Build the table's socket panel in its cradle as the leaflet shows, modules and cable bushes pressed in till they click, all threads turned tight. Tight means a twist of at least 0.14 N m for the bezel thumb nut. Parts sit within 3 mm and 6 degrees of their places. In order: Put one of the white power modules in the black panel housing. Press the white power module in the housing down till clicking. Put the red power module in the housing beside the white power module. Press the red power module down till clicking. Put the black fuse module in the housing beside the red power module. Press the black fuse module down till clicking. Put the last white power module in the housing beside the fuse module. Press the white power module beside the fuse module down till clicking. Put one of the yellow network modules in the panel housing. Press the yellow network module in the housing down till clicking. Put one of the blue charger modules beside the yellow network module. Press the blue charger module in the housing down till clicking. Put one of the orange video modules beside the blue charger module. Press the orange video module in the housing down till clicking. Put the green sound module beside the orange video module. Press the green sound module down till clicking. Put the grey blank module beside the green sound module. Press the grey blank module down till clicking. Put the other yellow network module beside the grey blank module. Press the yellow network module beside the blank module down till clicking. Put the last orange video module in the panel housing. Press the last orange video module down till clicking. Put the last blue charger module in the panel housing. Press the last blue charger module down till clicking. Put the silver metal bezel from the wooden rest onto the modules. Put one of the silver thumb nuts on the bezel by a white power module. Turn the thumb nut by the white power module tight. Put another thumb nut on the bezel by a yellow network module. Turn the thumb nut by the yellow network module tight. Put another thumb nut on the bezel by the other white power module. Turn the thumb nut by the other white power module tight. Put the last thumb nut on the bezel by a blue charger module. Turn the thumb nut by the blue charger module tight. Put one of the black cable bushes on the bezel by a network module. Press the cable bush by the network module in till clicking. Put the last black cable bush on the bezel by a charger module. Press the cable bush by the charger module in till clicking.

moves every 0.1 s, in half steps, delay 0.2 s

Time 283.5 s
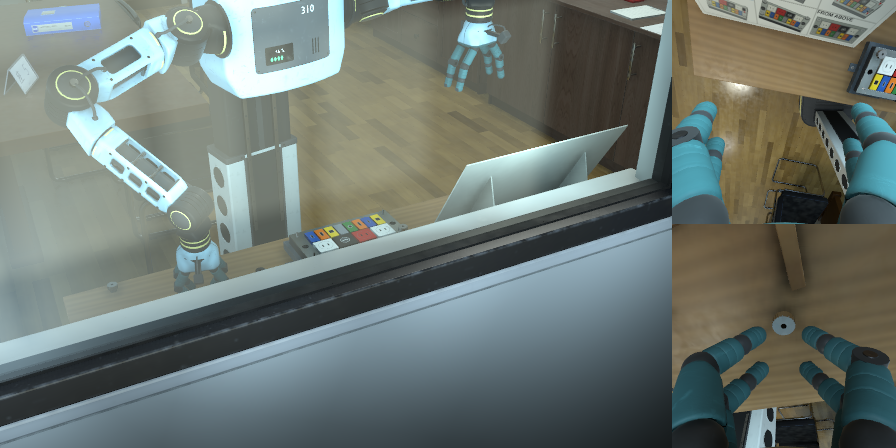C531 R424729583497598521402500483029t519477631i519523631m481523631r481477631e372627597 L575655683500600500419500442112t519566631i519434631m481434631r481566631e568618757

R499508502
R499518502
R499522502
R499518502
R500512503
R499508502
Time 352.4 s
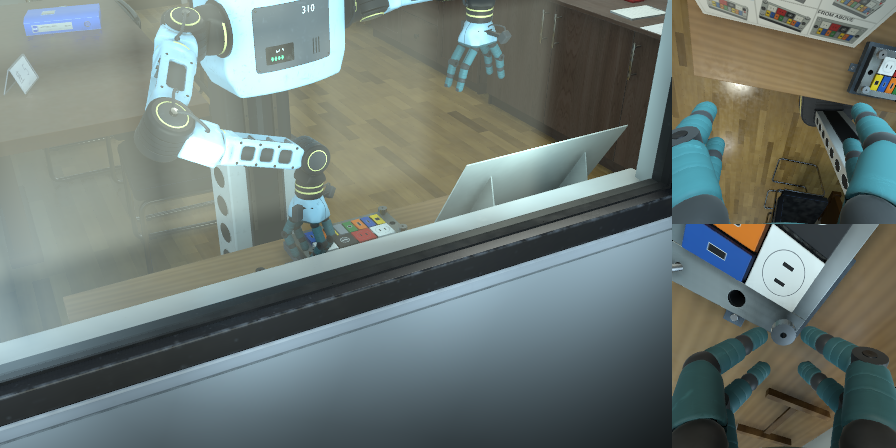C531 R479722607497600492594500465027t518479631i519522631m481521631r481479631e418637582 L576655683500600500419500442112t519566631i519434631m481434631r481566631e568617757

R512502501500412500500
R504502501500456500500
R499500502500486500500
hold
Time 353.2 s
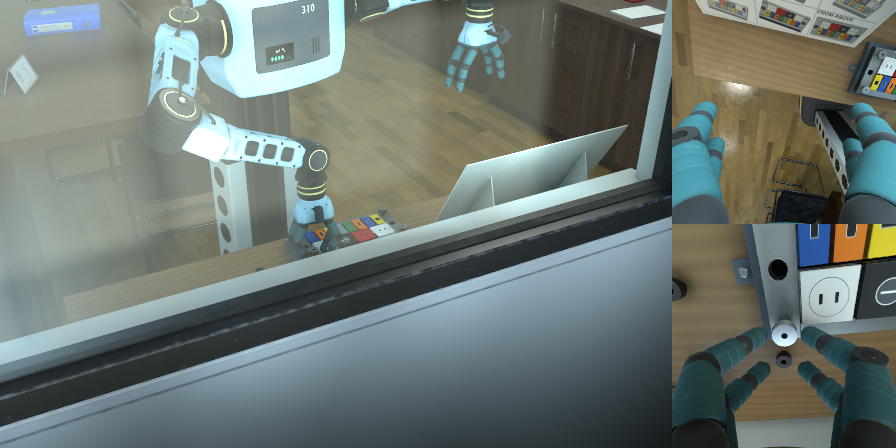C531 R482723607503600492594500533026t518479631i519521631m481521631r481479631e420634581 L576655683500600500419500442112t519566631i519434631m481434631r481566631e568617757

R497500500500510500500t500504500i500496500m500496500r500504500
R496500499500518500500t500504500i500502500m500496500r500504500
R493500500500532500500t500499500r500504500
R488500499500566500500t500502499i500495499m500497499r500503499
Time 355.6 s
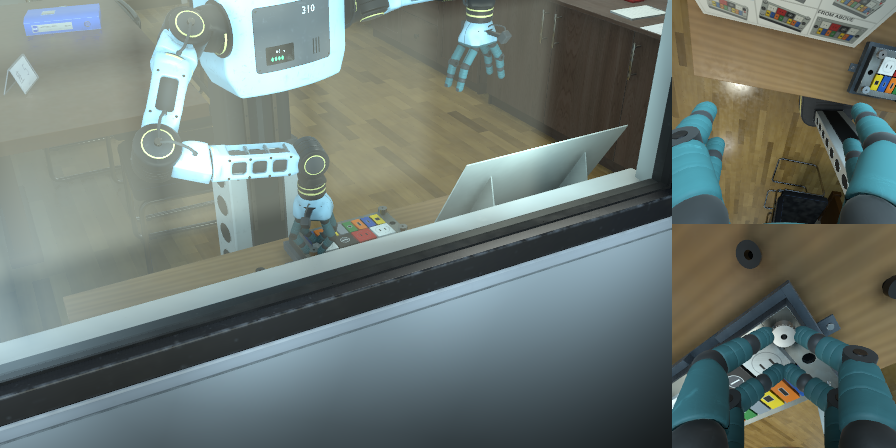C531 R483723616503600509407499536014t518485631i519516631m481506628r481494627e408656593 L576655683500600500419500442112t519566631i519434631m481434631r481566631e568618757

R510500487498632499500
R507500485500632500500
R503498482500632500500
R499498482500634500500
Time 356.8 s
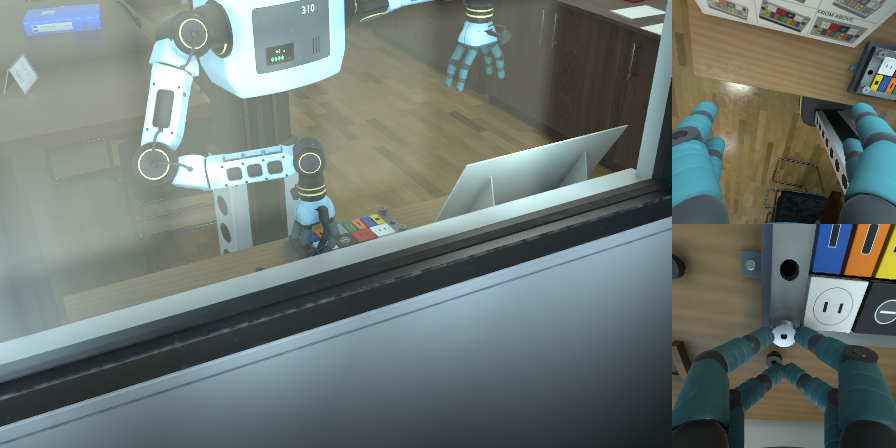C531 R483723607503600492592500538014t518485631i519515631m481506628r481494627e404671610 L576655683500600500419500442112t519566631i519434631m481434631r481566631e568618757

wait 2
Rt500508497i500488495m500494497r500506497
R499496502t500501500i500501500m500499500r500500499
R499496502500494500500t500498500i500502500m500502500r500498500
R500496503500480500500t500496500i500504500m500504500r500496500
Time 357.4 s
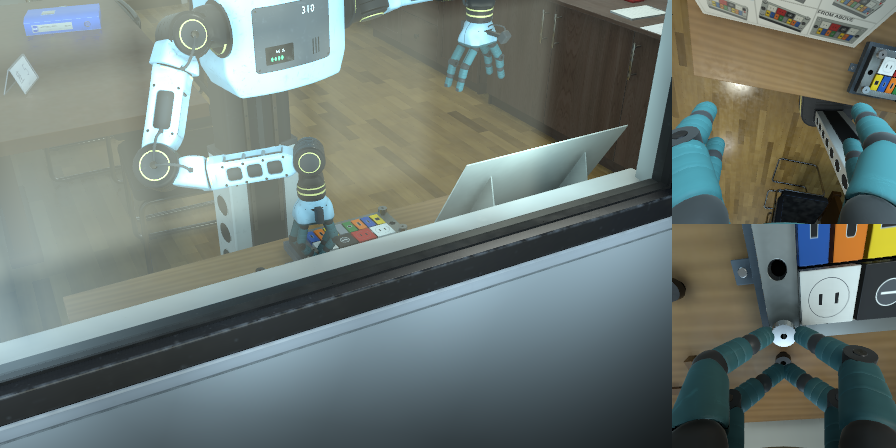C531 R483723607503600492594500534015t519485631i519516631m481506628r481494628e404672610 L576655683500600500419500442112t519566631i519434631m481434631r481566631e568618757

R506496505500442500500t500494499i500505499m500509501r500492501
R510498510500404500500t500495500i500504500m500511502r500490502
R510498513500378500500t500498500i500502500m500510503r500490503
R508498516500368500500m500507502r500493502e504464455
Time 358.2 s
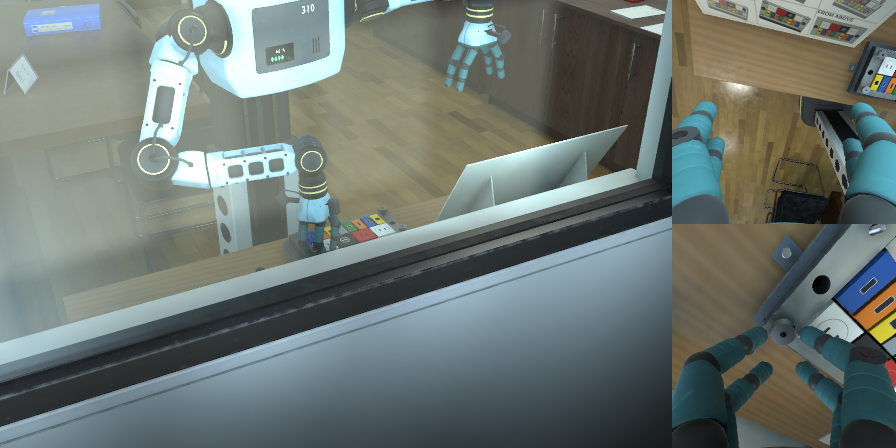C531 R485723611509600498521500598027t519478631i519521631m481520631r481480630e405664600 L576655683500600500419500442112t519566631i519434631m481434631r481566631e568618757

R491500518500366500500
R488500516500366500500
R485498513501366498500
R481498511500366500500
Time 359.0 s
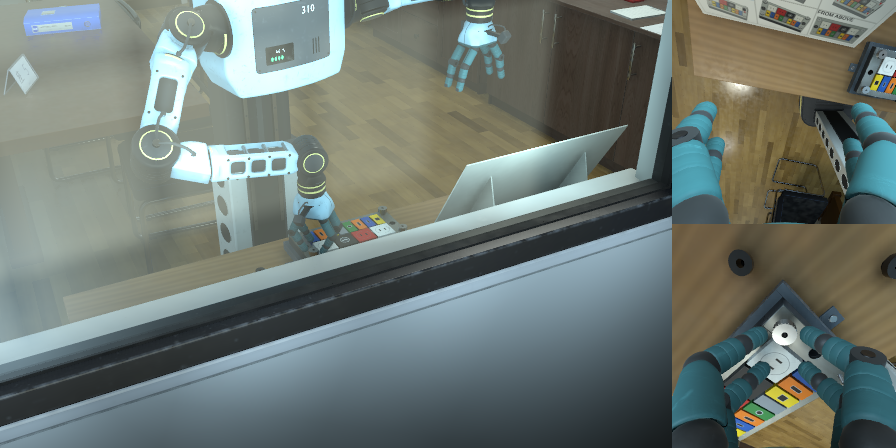C531 R482722616501600508401500513027t519479631i519521631m481521631r481479631e408654591 L576655683500600500419500442112t519566631i519434631m481434631r481566631e568618757

R482498491502366501500
R483498489500366500500
R487498485500366500500
R488500483500366500500
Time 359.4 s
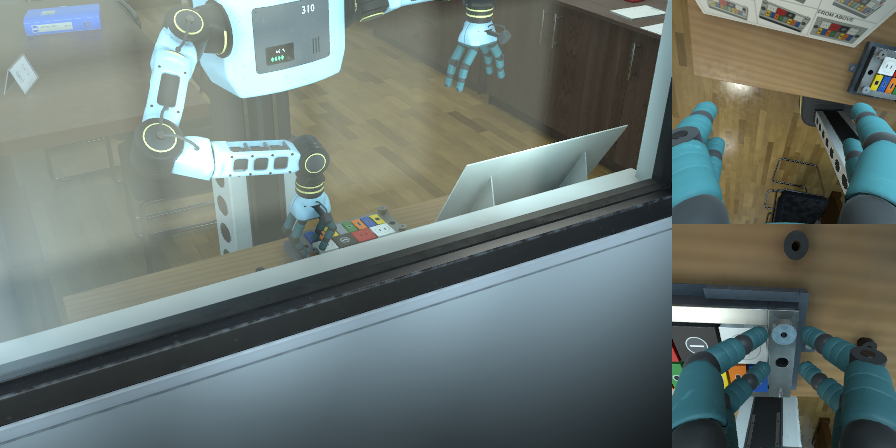C531 R478722615494600506423500436027t519479631i519521631m481521631r481479631e411650588 L576655683500600500419500442112t519566631i519434631m481434631r481566631e568618757

R492500481502366501500
R497500480502366501500
R502498481502366501500
R505498481500366500500
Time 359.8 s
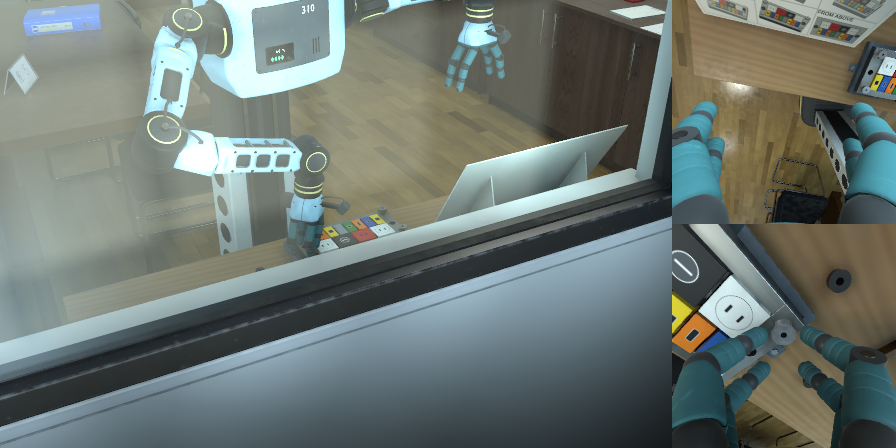C531 R476722612491600500496500400027t519479631i519521631m481521631r481479631e413645585 L576655683500600500419500442112t519566631i519434631m481434631r481566631e568618757

R508498483500366500500
R511498486500366500500
R513498490500366500500
R515500494500366500500
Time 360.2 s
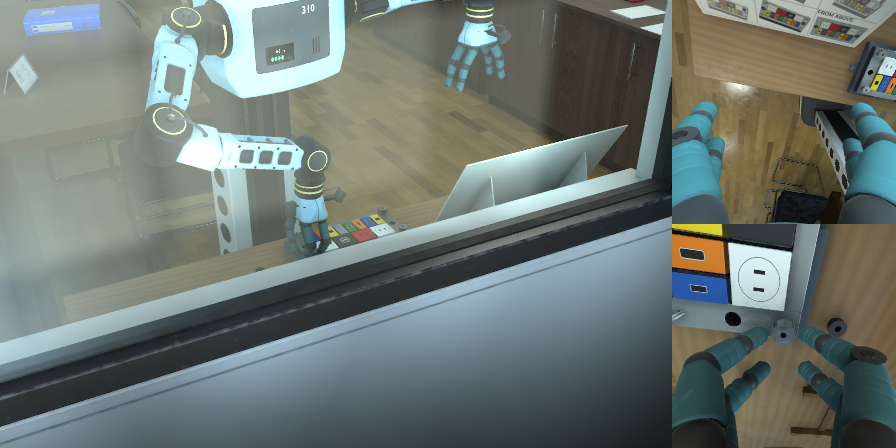C531 R478722609494600493571500429027t519479631i519521631m481521631r481479631e416640583 L576655683500600500419500442112t519566631i519434631m481434631r481566631e568618757

R517502498500366500500
R517504501502372501500
R512502501500412500500
R504500501500456500500
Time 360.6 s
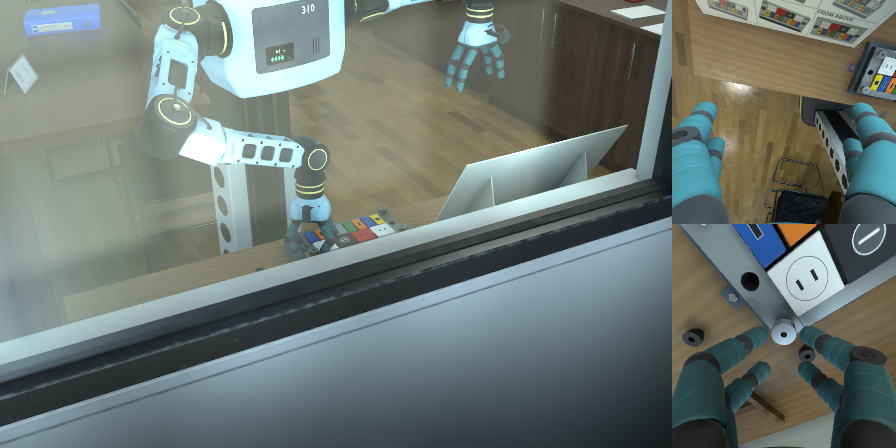C531 R481723607501600491600500504027t519479631i519521631m481521631r481479631e419635582 L576655683500600500419500442112t519566631i519434631m481434631r481566631e568618757

hold
hold
R497500500
Rt500504500i500495500m500496500r500505500
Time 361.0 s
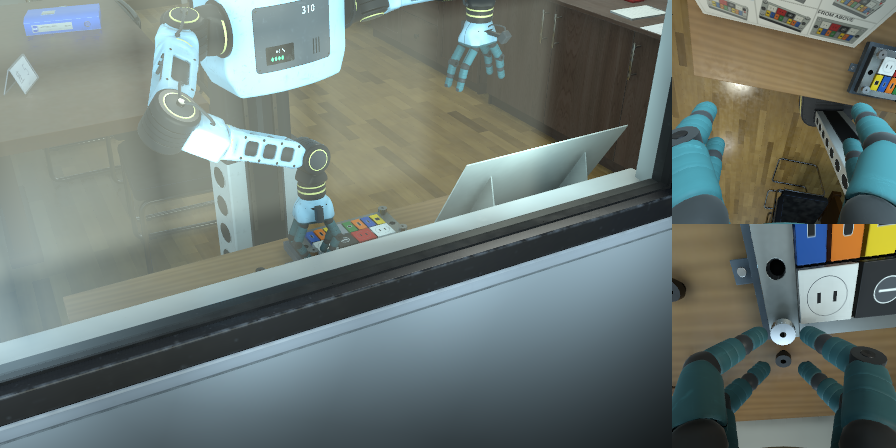C531 R483723607503600491594500533027t519479631i519521631m481521631r481479631e420634581 L576655683500600500419500442112t519566631i519434631m481434631r481566631e568618757

hold
R497502500t500504500i500495500r500505500
R497502500500504500500t500504500i500495500m500496500r500505500
R497502500500508500500t500504500i500499500m500496500r500504500
R494500501500518500500t500499500
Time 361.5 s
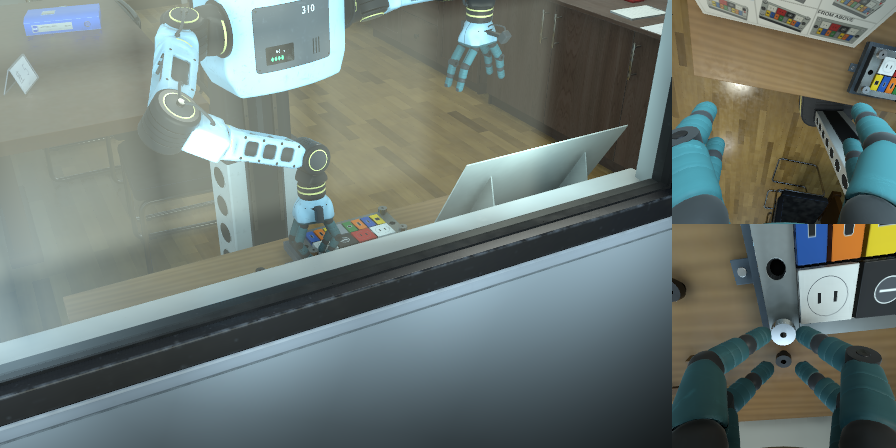C531 R483723607503600491595500532018t519482631i519517631m481518631r481484631e419635581 L576655683500600500419500442112t519566631i519434631m481434631r481566631e568618757

R493500500500532500500t500501499i500497499m500500501
R487500500500566500500t500507497i500489496m500493497r500509496
R482500501500600500500t500513495i500480492m500485493r500517492
R479500504500622500500t500516494i500476489m500480490r500520489
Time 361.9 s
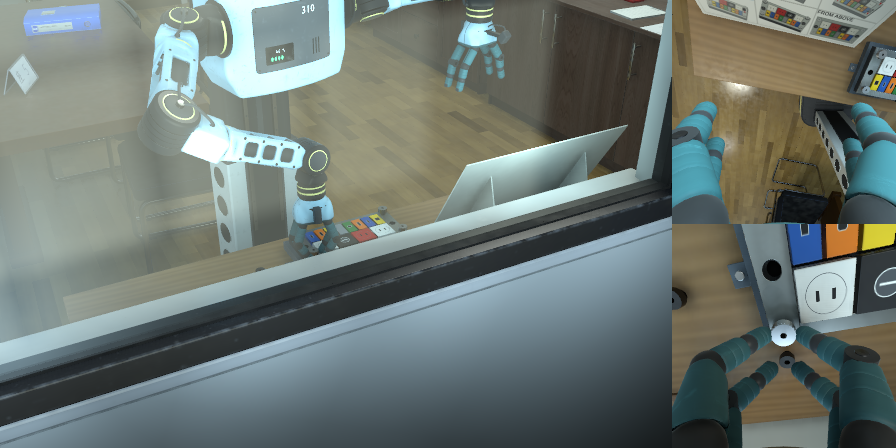C531 R482723607501600491598500519018t518483631i519517631m481515631r481487631e419636582 L576655683500600500419500442112t519566631i519434631m481434631r481566631e568618757

R480500507500632500500m500485493r500514492
R480498513500634500500m500488494r500512494e487520507
R483498515498634499500
R487498517498634499500
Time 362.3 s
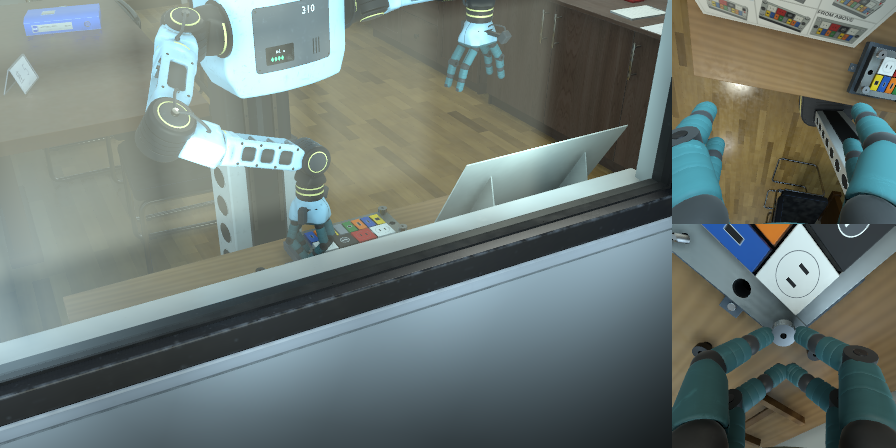C531 R478723608494600493579501439015t518485630i519516631m481507627r481496627e416640583 L575655683500600500419500442112t519566631i519434631m481434631r481566631e568618757

R491498518500634500500
R494500521500634500500
R499500522500632500500
R504498521500632500500
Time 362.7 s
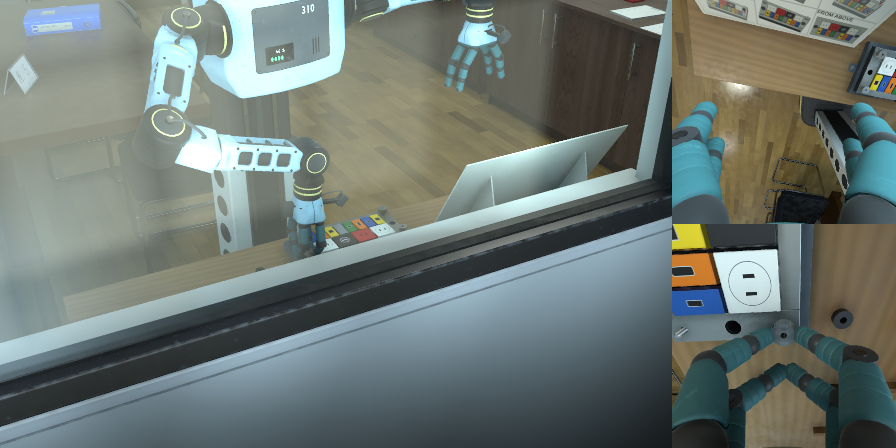C531 R476723611491600498519500402015t518485630i519516631m481507627r481496627e413645585 L575655683500600500419500442112t519566631i519434631m481434631r481566631e568618757

R507498520500634500500
R509500517500634500500
R512500514498634499500
R516498509498634499500
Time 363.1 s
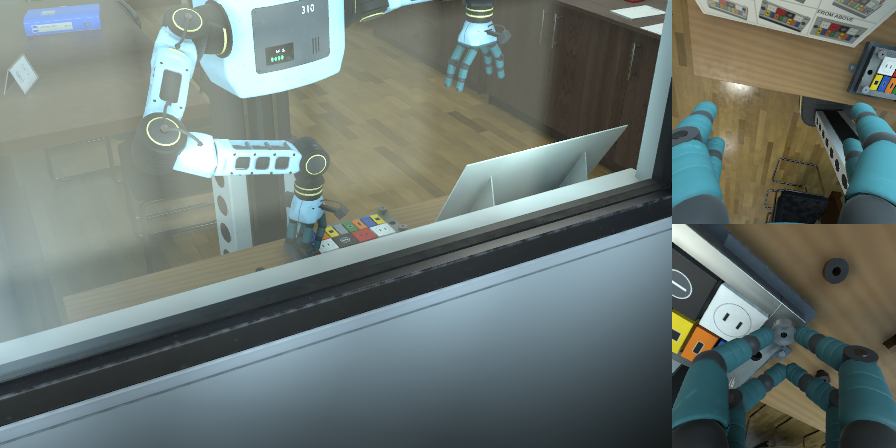C531 R477723615493600506441500419014t518485630i519516631m481507628r481496627e411650588 L575655683500600500419500442112t519566631i519434631m481434631r481566631e568618757

R516498505498634499500
R516498502500634500500
R517498498500634500500
R515500494500634500500
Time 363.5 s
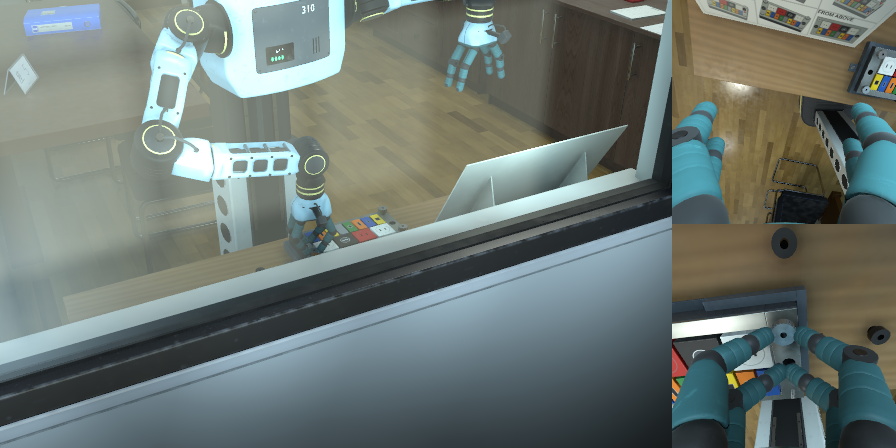C531 R481723616499600509401500488014t518484630i519515631m481507628r481496627e408654591 L576655683500600500419500442112t519566631i519434631m481434631r481566631e568618757

R514500491498634499500
R511498489497634500500
R509498484499632502500
R505498484500632500500
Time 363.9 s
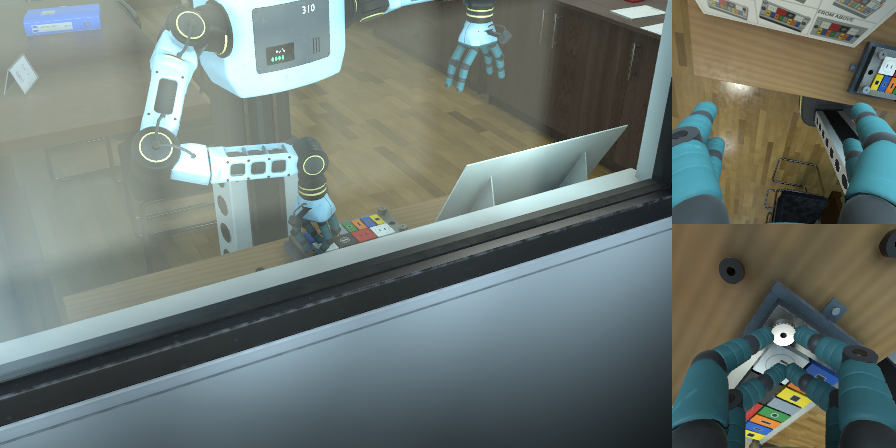C531 R485723615506600506431500572014t518484630i519515631m481507627r481496627e407659596 L576655683500600500419500442112t519566631i519434631m481434631r481566631e568618757

R502498481498634499500
R497498480498634499500
R495498481499634502500
R488498483499634502500
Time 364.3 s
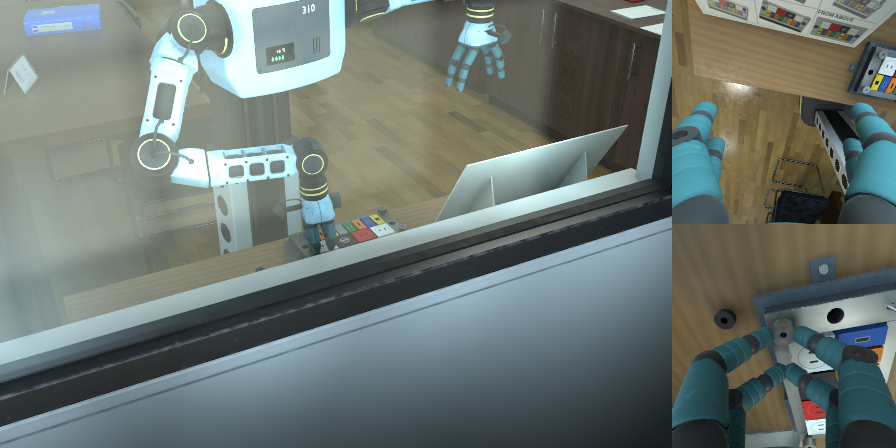C531 R486723612509600501495500600014t518485630i519515631m481507628r481496627e405664601 L576655683500600500419500442112t519566631i519434631m481434631r481566631e568618757

R485498486499634502500e497526533
R481498488498634499500
R482498491500626500500
R485498496500588500500
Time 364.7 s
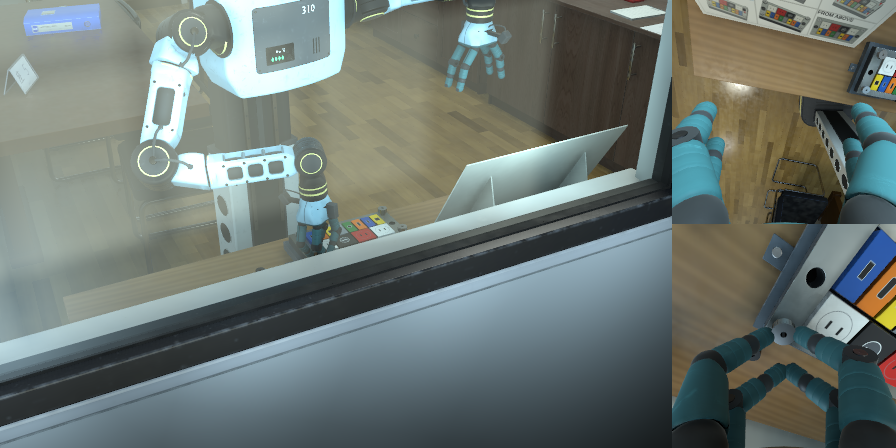C531 R484723608506600494570500571014t518485630i519515631m481507628r481496627e404669607 L576655683500600500419500442112t519566631i519434631m481434631r481566631e568617757

hold
hold
hold
hold
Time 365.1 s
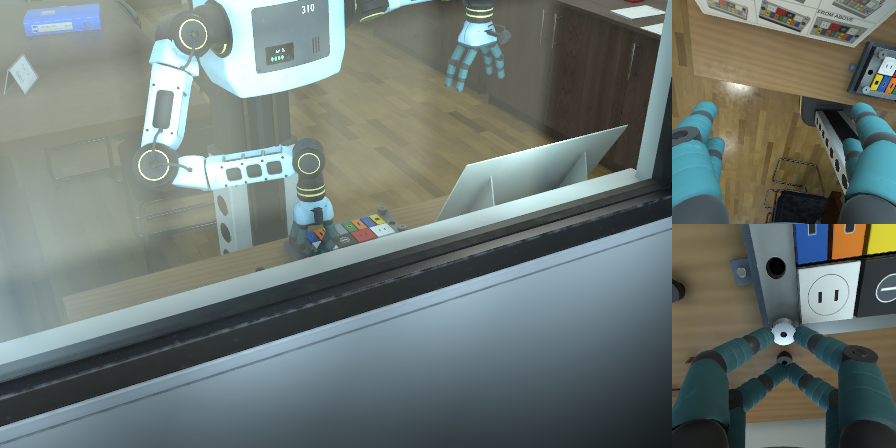C531 R482723607503600492596500529014t518485630i519515631m481507628r481496627e404672611 L576655683500600500419500442112t519566631i519434631m481434631r481566631e568617757

Rt500507497i499488495m500494497r500506497
R499496504t500501500i500499500m500500501r500500499
R499494504500492500500t500498500i500502500m500502500r500498500
R502494504500478500500t500496500i500504500m500504500r500496500
R506496505500440500500t500496499i500504499m500504499r500496500
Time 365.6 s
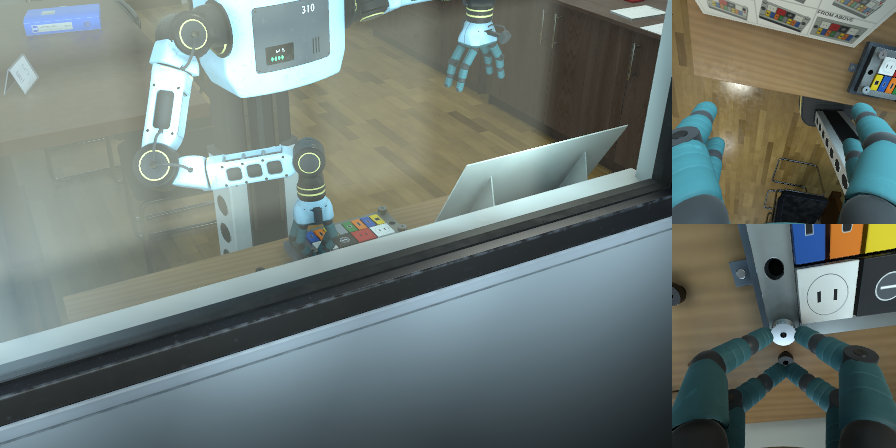C531 R482723607503600492595500532019t518482631i519517631m481509628r481494628e404672611 L576655683500600500419500442112t519566631i519434631m481434631r481566631e568617757

R511498509500402500500t500497500m500504500
R511498511500376500500t500499500i500502500m500505501r500493501
R511498516500368500500m500506502r500491502
R507498518501366498500m500507503r500490503
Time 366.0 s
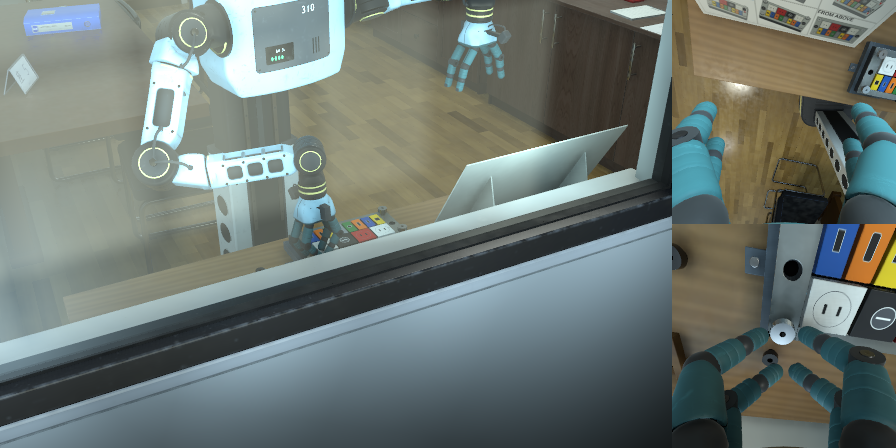C531 R484723609506600494569500572025t518479631i519521631m481513628r481490628e405668606 L576655683500600500419500442112t519566631i519434631m481434631r481566631e568617757

R503498520501366498500m500506502
R497498520500364500500r500495501
R494498521500364500500t501499501m500503501r500497501
R491500518502366501500
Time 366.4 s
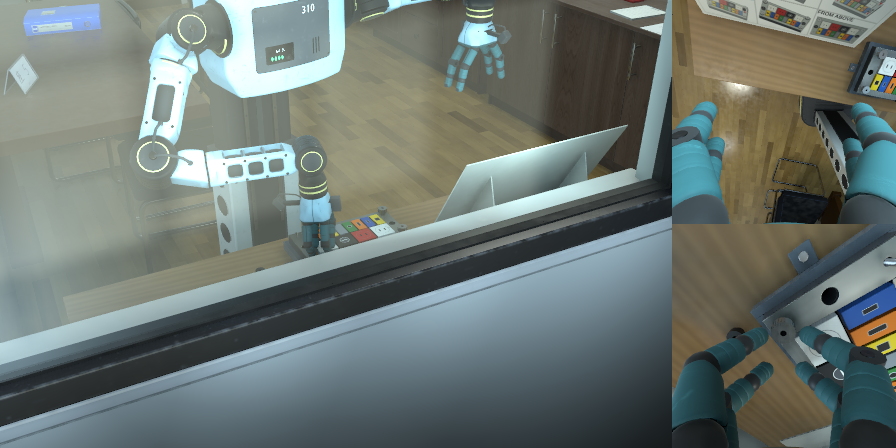C531 R486722612509600500493500600026t518479631i519521631m481520630r481481630e405663599 L576655683500600500419500442112t519566631i519434631m481434631r481566631e568617757

R488500516502366501500
R483500512502366501500
R481498511501364498500
R478498509501364498500
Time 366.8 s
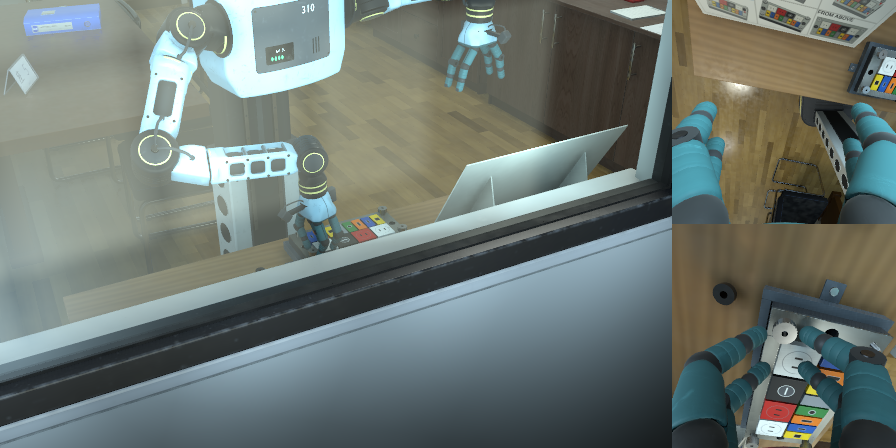C531 R484723615505600506422500562027t519478632i519521631m481521631r481479631e407658595 L576655683500600500419500442112t519566631i519434631m481434631r481566631e568617757

R478498506500364500500
R477498500502366501500
R478498496502366501500
R480500490502366501500
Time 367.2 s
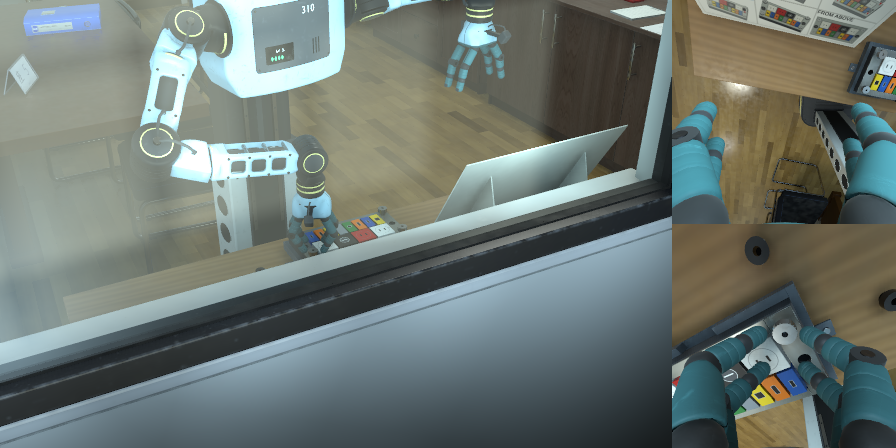C531 R480722616499600508401500483027t519478632i519521631m481521631r481479631e409653591 L576655683500600500419500442112t519566631i519434631m481434631r481566631e568617757

R481500488500366500500
R487498485500366500500
R488498483500364500500
R493498482500364500500
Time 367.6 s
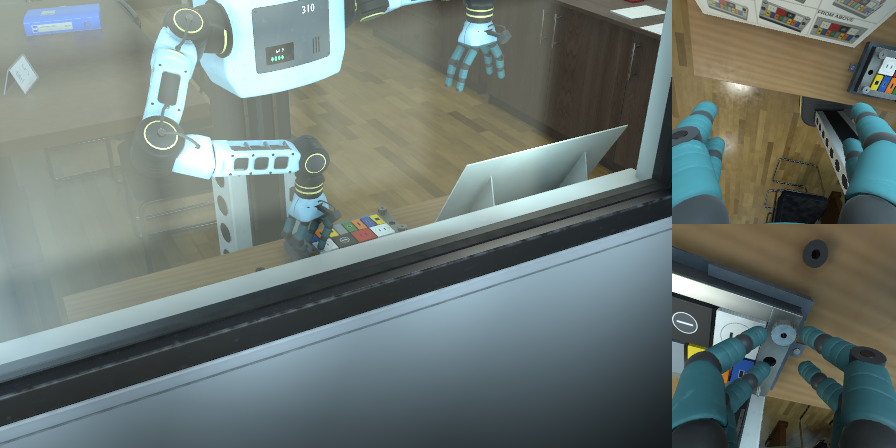C531 R477722614492600504454500411027t519478632i519521631m481521631r481479631e411649588 L576655683500600500419500442112t519566631i519434631m481434631r481566631e568617757

R496498482500364500500
R502498481502366501500
R505500481502366501500
R508500483502366501500
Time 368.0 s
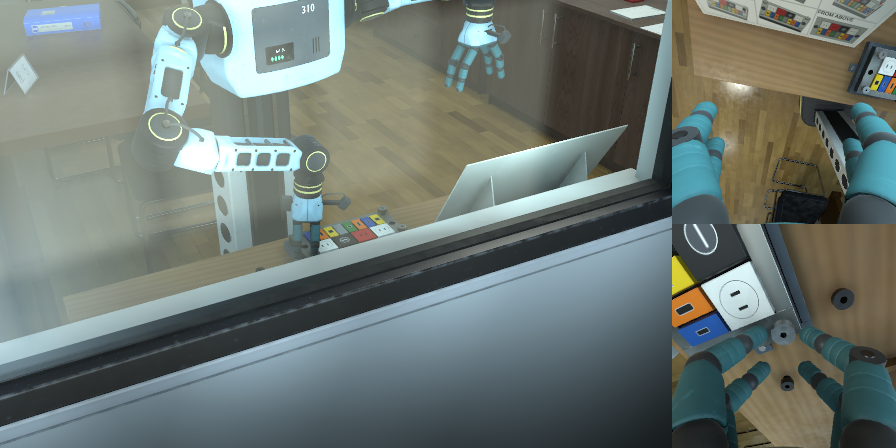C531 R477722611492600497526500403027t519478632i519521631m481521631r481479631e413644585 L576655683500600500419500442112t519566631i519434631m481434631r481566631e568617757

R511500486500364500500
R513498490500364500500
R516498492500366500500e520466487
R517500498500366500500
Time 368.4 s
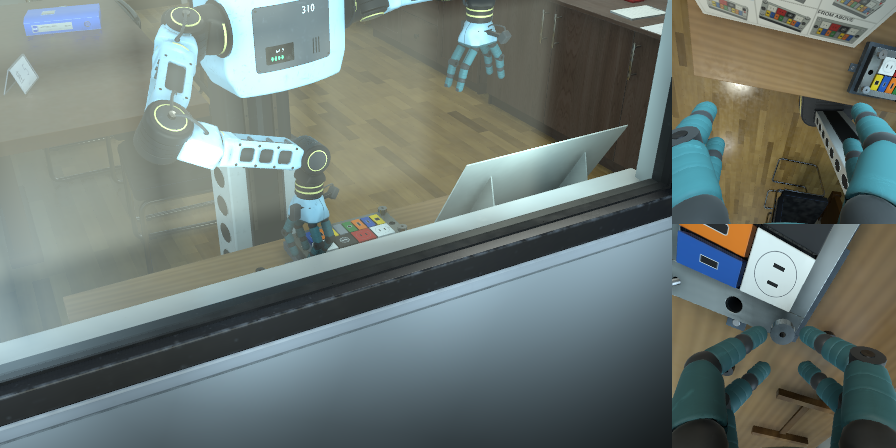C531 R479722608496600492589500454027t519478632i519521631m481521631r481479631e416639583 L576655683500600500419500442112t519566631i519434631m481434631r481566631e568617757

R517504501500372500500
R512504501500410500500
hold
hold
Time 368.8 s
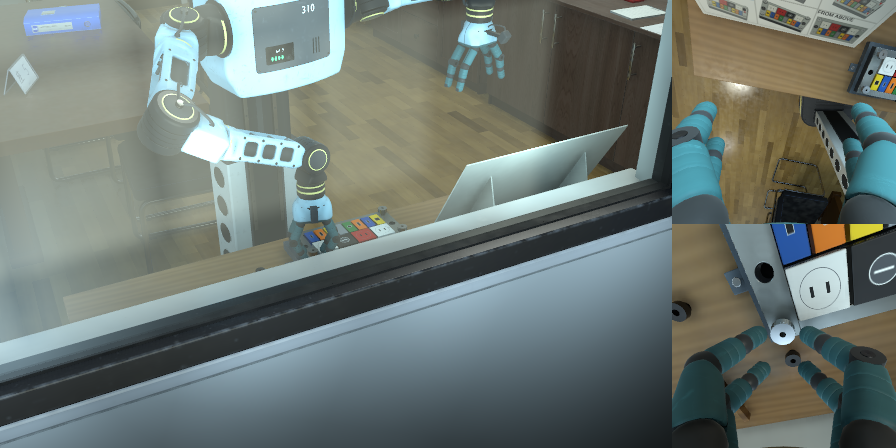C531 R482723607503600491595500530027t519478632i519521631m481521631r481479631e420634581 L576655683500600500419500442112t519566631i519434631m481434631r481566631e568617757

hold
hold
Rt500506500i500495500m500495500r500505500
hold
R496500502500504500500t500506500i500495500m500495500r500505500
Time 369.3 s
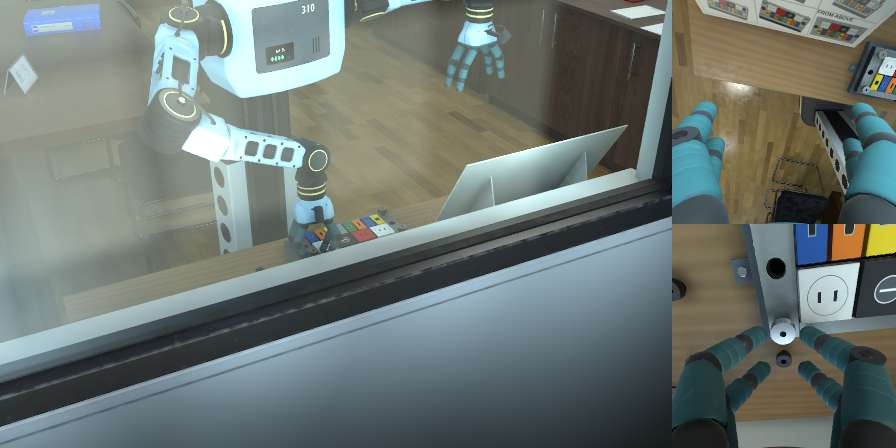C531 R483723607503600492595500532022t519481632i519519631m481519631r481481631e420634581 L576655683500600500419500442112t519566631i519434631m481434631r481566631e568617757

R494500501500508500500t500501499i500495500m500495500r500505500
R494500501500518500500t500504499i500497499m500497499r500503499
R493500500500532500500t500509497i500490496m500491496r500509496
R487500500500566500500t500513495i500483492m500485493r500515493
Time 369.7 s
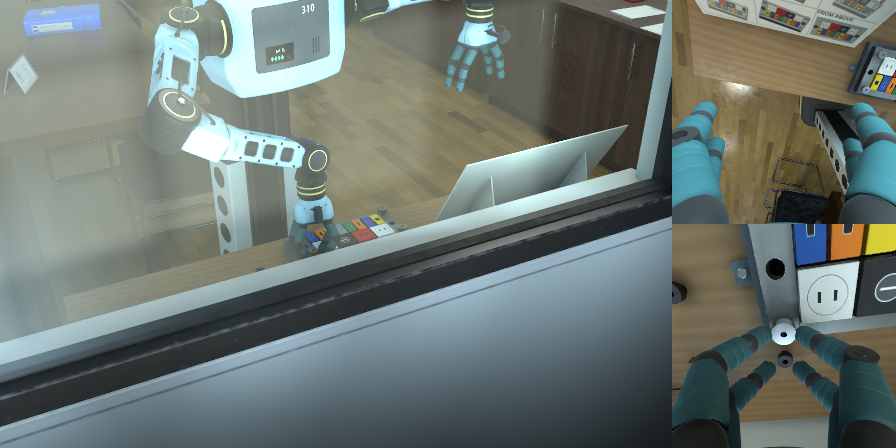C531 R482723607502600491596500528018t519483631i519517631m481515631r481485631e420634581 L576655683500600500419500442112t519566631i519434631m481434631r481566631e568617757

R483500502500600500500t500515494i500480491m500483492r500517492
R481500505501622498500t500515494i500479491m500487494
R480498507500632500500t500516493i500478490m500488494r500511494
R481498511500634500500
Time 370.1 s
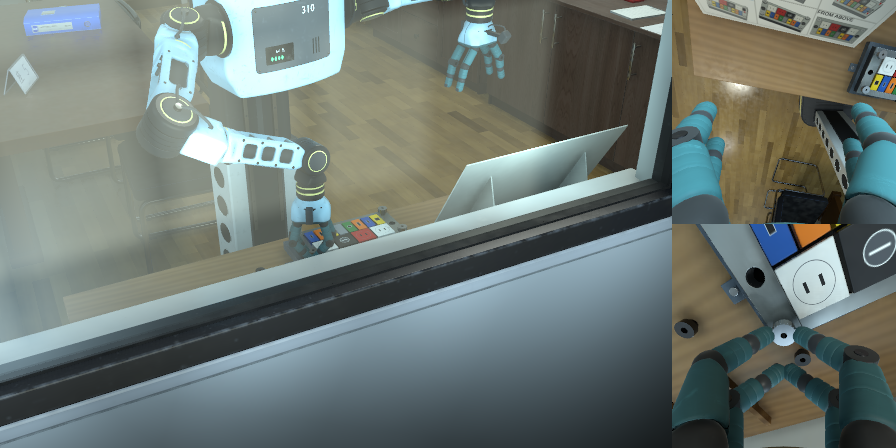C531 R480723607498600492597500476014t519485631i519515630m481506627r481494627e417638582 L575655683500600500419500442112t519566631i519434631m481434631r481566631e568617757

R483498515500634500500t500515494
R487498517498634499500
R491498518498634499500
R494500521500634500500
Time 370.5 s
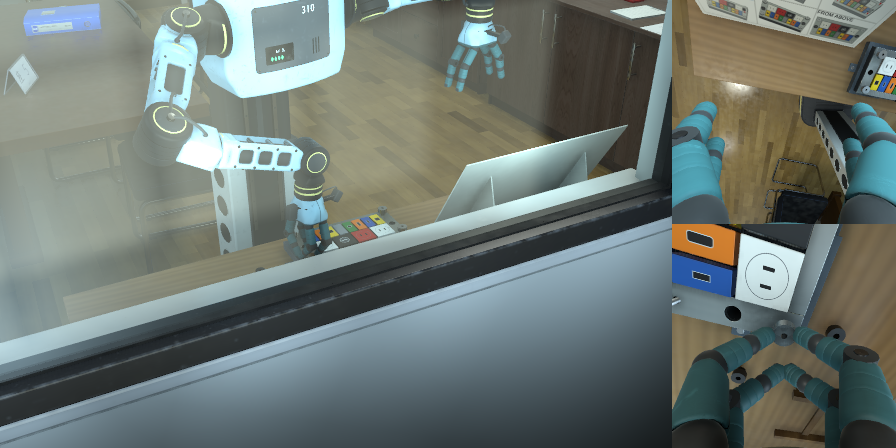C531 R477723610492600496548500413014t518485631i519515630m481506627r481494627e414643584 L576655683500600500419500442112t519566631i519434631m481434631r481566631e568617757

R497500520500632500500
R503498520500632500500
R505498519500634500500
R509498517500634500500
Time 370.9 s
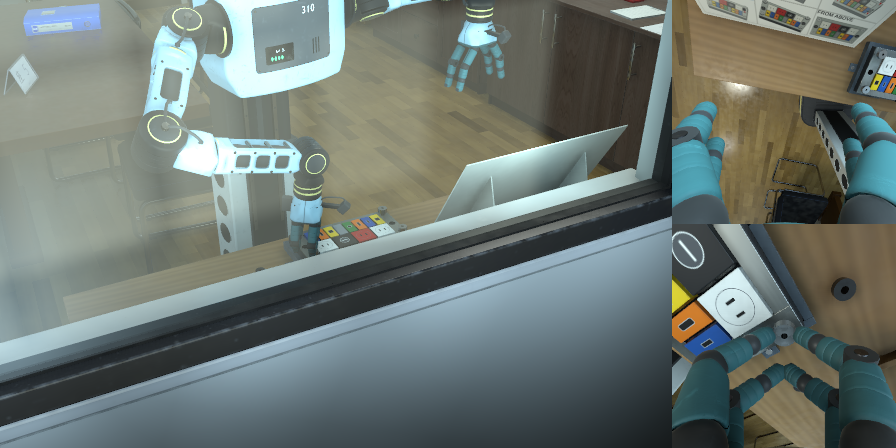C531 R477723614492600504460500409014t518485631i519515631m481506627r481494627e412648587 L576655683500600500419500442112t519566631i519434631m481434631r481566631e568617757

R512498514498634499500
R514500511498634499500
R517498508500634500500
R518498503500634500500
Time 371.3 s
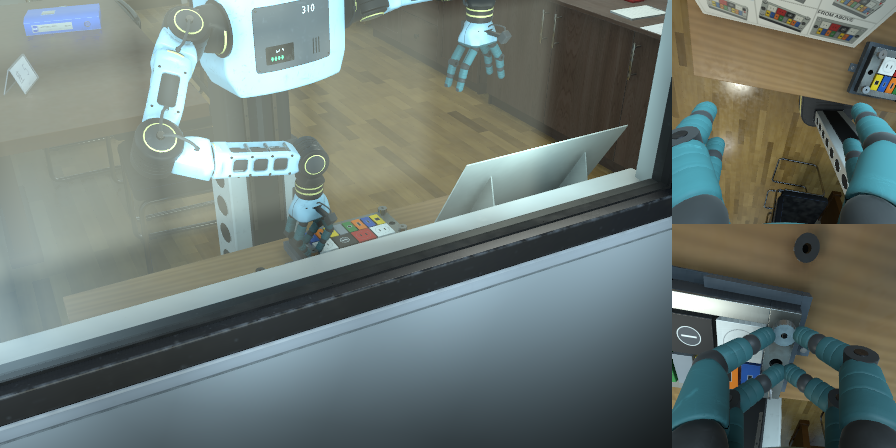C531 R479723616496600508409500458014t518485631i519515631m481506627r481494627e409652590 L576655683500600500419500442112t519566631i519434631m481434631r481566631e568617757

R517498501500632500500
R516498495500632500500
R514498491498634499500
R511498489497634500500
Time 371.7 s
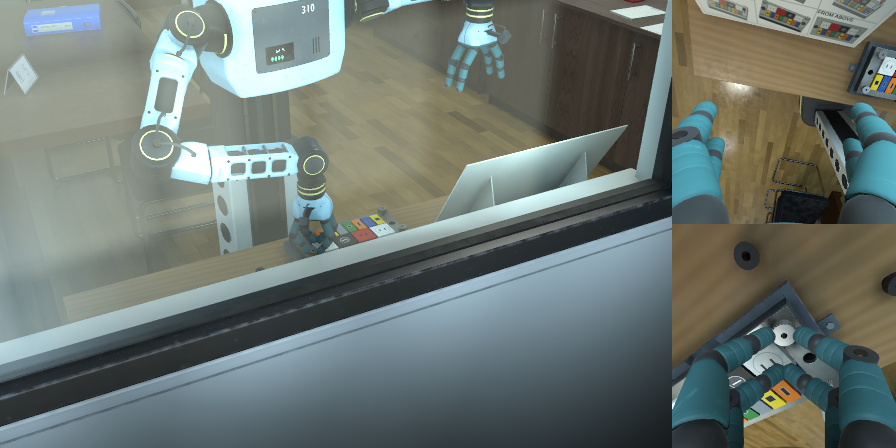C531 R483723616503600509407500538014t518485631i519515631m481506627r481494627e407657594 L576655683500600500419500442112t519566631i519434631m481434631r481566631e568617757

R510498487499634502500i499477489e494522521
R507500485500634500500
R503498482500634500500
R499498482498634499500
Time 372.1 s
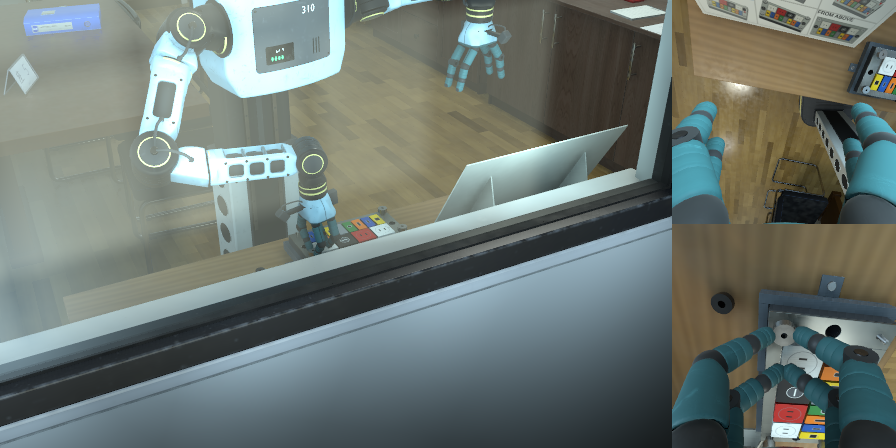C531 R485723613508600503465499594014t518485631i519515631m481506627r481494627e406661598 L576655683500600500419500442112t519566631i519434631m481434631r481566631e568617757

R496498482497634500500i499477489
R491498483499634502500i499477489
R489498484500634500500i499477489
R485498486500634500500i499477489
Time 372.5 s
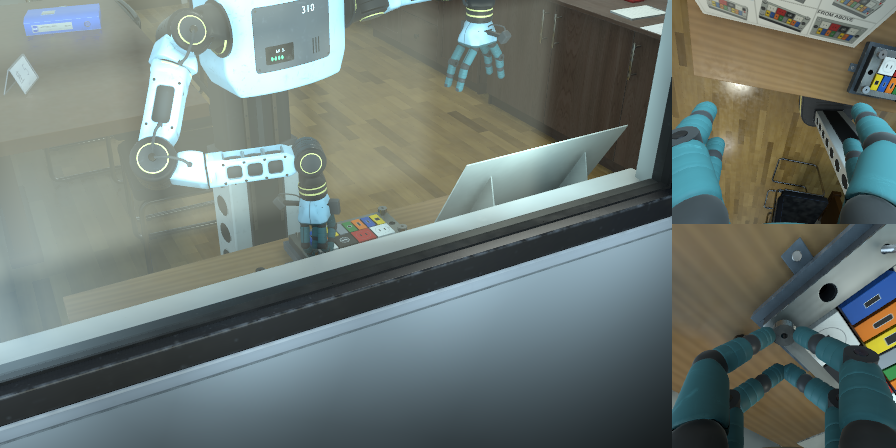C531 R485723610507600496545500589014t518485631i519515631m481506627r481494627e405667604 L576655683500600500419500442112t519566631i519434631m481434631r481566631e568617757

R484498491498626499500i499477489
R486498495497588500500i498477489
Ri498477489
R497498500500514500500i498477489
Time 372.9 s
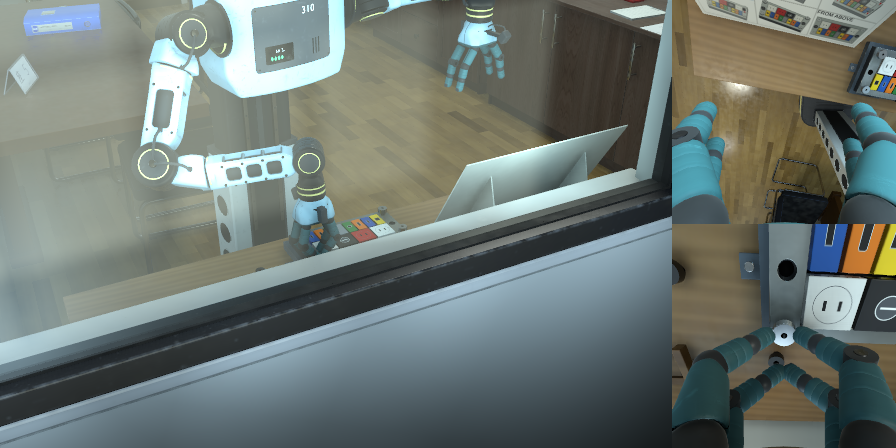C531 R482723607503600492595500532014t518485631i519515631m481506627r481494627e404672611 L575655683500600500419500442112t519566631i519434631m481434631r481566631e568617757

Rt501510497i498484493m500495498r500505498
Rt501506498i498489496m500500501r500500501
Rt500506498i498491497m500499500r500501500
Rt500502499i499497499m500499499r500501499
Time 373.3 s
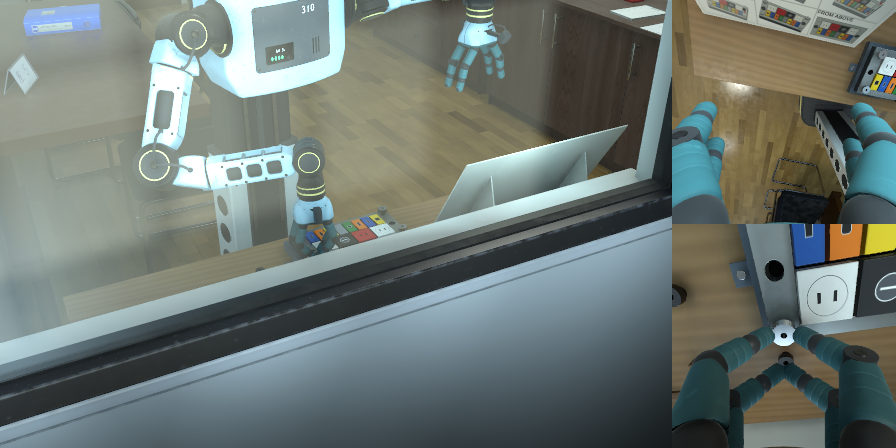C531 R482723607503600492596500529014t519484631i519515631m481506628r481494628e404672611 L576655683500600500419500442112t519566631i519434631m481434631r481566631e568617757

R499496502500498500500t499500500i500501500m500500499r500500499
R499496502500492500500t500498500i500503500m500502500r500498500
R500496503500478500500t500496500i500505500m500504500r500496500
R506496505500440500500t500495500i500505500m500509502r500491502
R510496507500402500500i500503500m500510502r500490502
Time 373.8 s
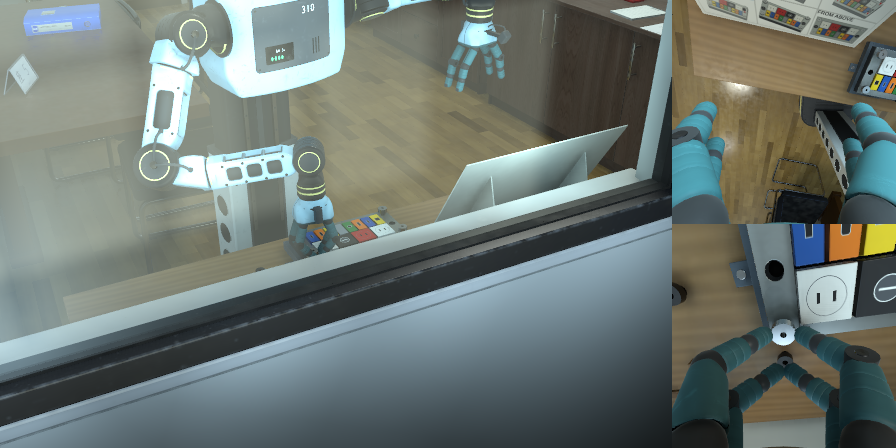C531 R482723607503600492595500532019t518482631i519518631m481508628r481492628e404672611 L576655683500600500419500442112t519566631i519434631m481434631r481566631e568617757

R510498513500376500500t500499500m500509503r500491503
R509498514500368500500m500507502r500493502
R507500518501366498500
R503498520503366500500
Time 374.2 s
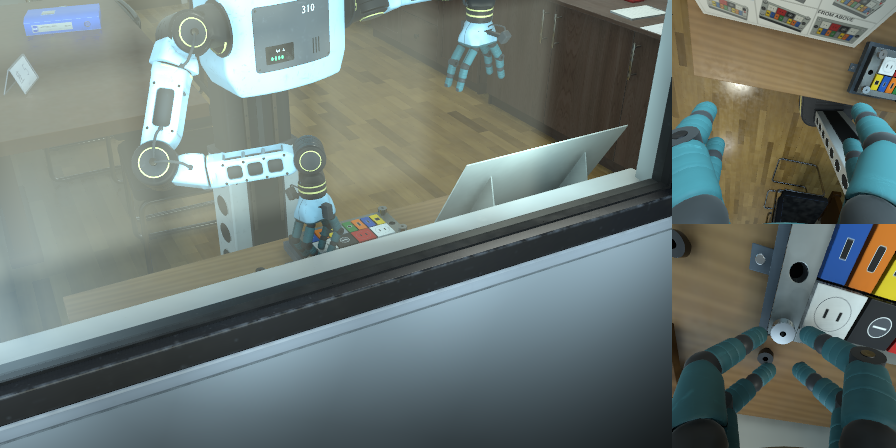C531 R485722609507600495561500579027t518478631i519521631m481518630r481482630e405667604 L576655683500600500419500442112t519566631i519434631m481434631r481566631e568617757

R497500520502366501500
R494498521500364500500
R491500518500364500500
R488498516501364498500
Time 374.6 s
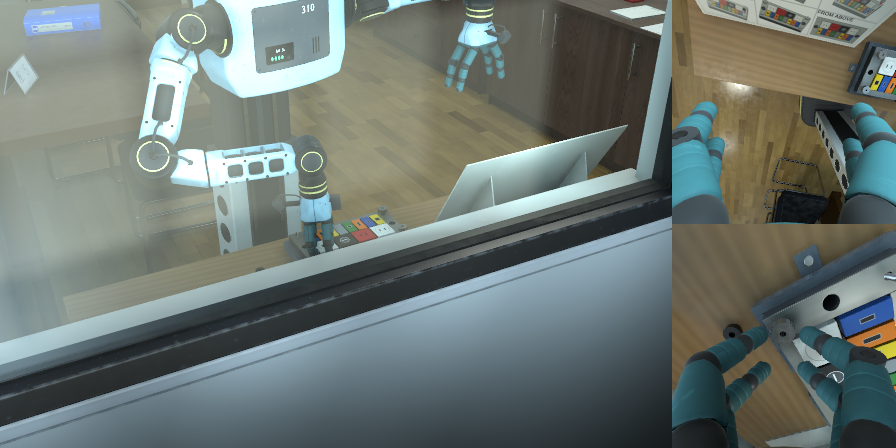C531 R485722613508600501483500599026t518479631i519521631m481521631r481479631e406662599 L576655683500600500419500442112t519566631i519434631m481434631r481566631e568617757

R485498513503366500500
R481498511502366501500
R480498507500366500500
R478498503500364500500
